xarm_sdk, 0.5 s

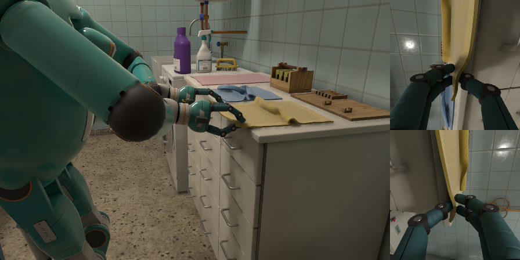R 524 -95 880, 98 1 -20, 20 1 98, 0, tips 0 -10 147, 12 7 148, -12 8 148. L 524 112 880, 98 1 -21, -21 -1 -98, 0, tips 0 7 146, 12 -8 148, -12 -7 147. Base. Camera 249 -836 1133, 19 92 -34, 98 -20 -1
right.set_servo_cartesian([523.9, -95.4, 879.9, 101.6, 0.6, 90.7])
right.set_gripper_position(3)
right.move_thumb(0.0, -10.1, 146.8)
right.move_index(11.5, 7.2, 147.7)
right.move_middle(-11.5, 7.7, 148.1)
left.set_servo_cartesian([524.4, 111.8, 880.0, -102.2, -0.3, -89.4])
left.set_gripper_position(0)
left.move_thumb(0.0, 7.3, 146.1)
left.move_index(11.5, -7.9, 147.7)
left.move_middle(-11.5, -6.6, 147.4)
base.move(0.0, 0.0, 0.0)

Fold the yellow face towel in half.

right.set_servo_cartesian([490.7, -95.5, 931.5, 117.9, 0.4, 90.5])
right.set_gripper_position(0)
right.move_thumb(0.0, 7.1, 139.1)
right.move_index(11.5, -5.7, 142.2)
right.move_middle(-11.5, -7.0, 141.2)
left.set_servo_cartesian([490.2, 112.0, 931.2, -118.8, -0.1, -89.4])
left.move_thumb(0.0, -8.7, 138.3)
left.move_index(11.5, 5.6, 141.9)
left.move_middle(-11.5, 5.1, 141.7)
base.move(-0.1, 0.0, 0.0)
